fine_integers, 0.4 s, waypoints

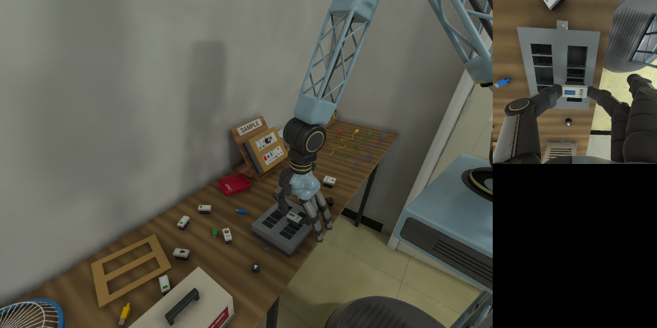R 433 234 894, 0 0 -100, -98 -19 0, 41, tips 0 -34 176, 30 100 174, 0 31 178, -30 99 173. Camera 87 687 1431, 67 -52 -53, -62 -79 -2
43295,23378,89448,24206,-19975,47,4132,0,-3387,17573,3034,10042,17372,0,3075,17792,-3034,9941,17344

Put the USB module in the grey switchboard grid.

43293,23381,89048,24200,-20000,31,2604,0,-2892,17473,3034,10003,17392,0,2306,17609,-3034,9950,17336
